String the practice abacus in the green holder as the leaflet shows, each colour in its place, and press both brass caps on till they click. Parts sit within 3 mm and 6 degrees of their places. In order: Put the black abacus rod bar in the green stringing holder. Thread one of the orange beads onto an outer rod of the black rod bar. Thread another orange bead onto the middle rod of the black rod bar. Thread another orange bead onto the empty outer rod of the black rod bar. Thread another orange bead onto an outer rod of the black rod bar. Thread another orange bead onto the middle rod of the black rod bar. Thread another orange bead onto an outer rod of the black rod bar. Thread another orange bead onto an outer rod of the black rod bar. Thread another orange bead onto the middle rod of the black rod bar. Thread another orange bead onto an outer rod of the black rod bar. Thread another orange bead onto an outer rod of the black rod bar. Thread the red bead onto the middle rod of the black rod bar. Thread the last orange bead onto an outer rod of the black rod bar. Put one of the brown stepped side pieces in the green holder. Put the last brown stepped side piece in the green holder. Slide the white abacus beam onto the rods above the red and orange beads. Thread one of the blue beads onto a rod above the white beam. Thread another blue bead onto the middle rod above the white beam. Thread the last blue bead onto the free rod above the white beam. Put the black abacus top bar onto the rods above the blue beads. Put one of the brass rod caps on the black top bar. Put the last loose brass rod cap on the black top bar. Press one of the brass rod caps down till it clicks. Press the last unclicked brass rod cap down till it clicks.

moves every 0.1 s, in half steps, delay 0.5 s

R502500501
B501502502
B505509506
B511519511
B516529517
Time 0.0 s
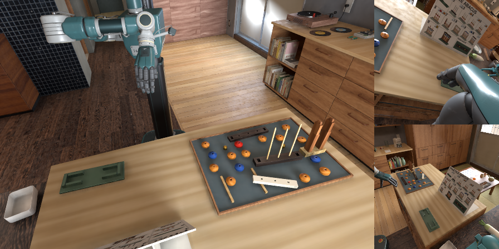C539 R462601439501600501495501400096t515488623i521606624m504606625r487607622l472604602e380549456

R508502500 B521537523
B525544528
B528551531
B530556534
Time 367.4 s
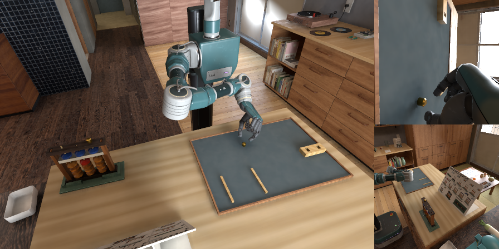C539 R553650405458575449577500436017t515524624i515569625m507543574r490540566l478540559e486600400

R498486499516526477500
R497486497515524477500
R497486497512524476500
R495490495512526474500
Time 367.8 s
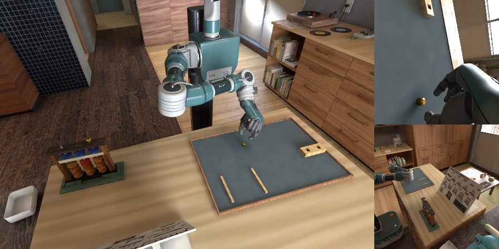C539 R553648405462587468564500423017t515524624i515569625m507543574r490540566l478539559e483595400

R493496496512526474500
R492502494510524475500
R495506497508522477500
R498506499505518482500
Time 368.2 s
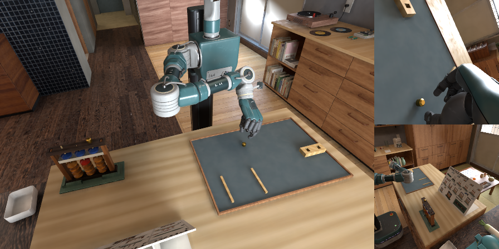C539 R552645405473595485549500413017t515524624i515569625m507543574r490540566l478539559e477596400

R498506501505514486500
R499502502502508491500
hold
hold
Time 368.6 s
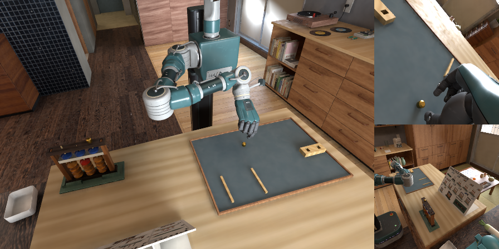C539 R551644404489599496532500405017t515524624i515569625m507543574r490540566l478539559e470600402

hold
Ri500501500
Rt500494501i501509502m499500508
Rt500481502i503521502m498509529
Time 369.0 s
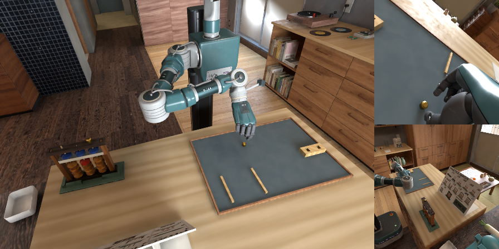C539 R551645404500600500522500402017t515524624i515569625m507543574r490540566l478539559e467603403

Rt500470500i506529500m497534546
Rt500470497i505523498m499557541
Ri506516497m501547522
Ri504508498m503530504
Rm502514499
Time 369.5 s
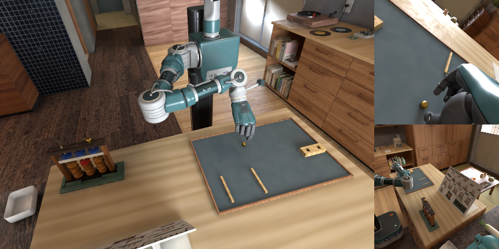C539 R551645404500600500522500402022t515521625i515574626m506543579r490540566l478539559e467604403

hold
Rm500504500
hold
hold
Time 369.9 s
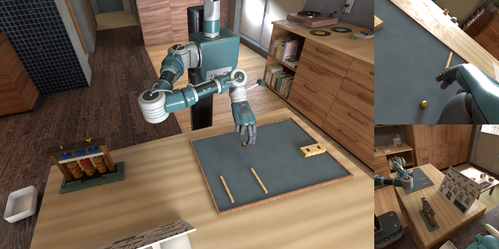C539 R551645404500600500522500402095t515490623i522603625m505596626r490540566l478539559e467604403

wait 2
R501514498t500508502i500495501m500497500
R500530494t500514502i500489501m500492500e490506503
R498538494t500517501i500485501m500488500e491514505
R499536496498498501500t500512500i500488500m500488500e491516505
R500536500t500510500i500489500m500488500
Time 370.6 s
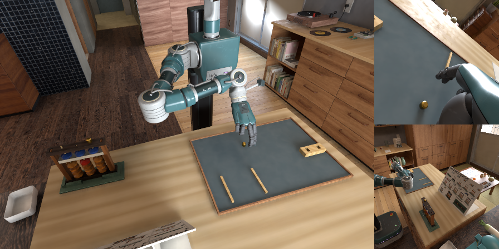C539 R551645404500600500522500402096t515488623i524605624m506606625r490540566l478539559e467603403

R501532502t500512500i500489500m500488500
R502518501t500515500i500488500m500488500
Rt500512500i500488500m500488500
Rt500510500i500488500m500488500
